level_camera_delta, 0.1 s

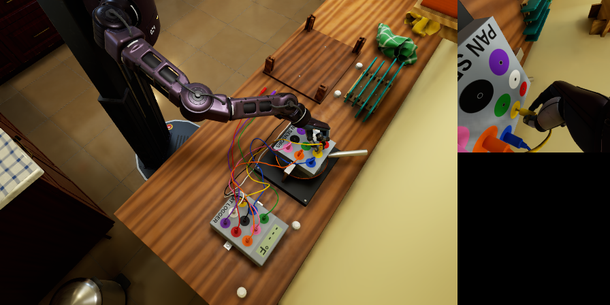R 286 774 418, 25 68 -69, 93 4 37, 2, tips 14 29 105, 13 50 106, 5 37 55, -8 35 50, -18 34 45. Base. Camera 942, -1 89 46, 100 2 0

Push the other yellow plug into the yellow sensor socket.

R500502500500500500498t500506498i501494498m500500500r500500500l501500500 B500500500
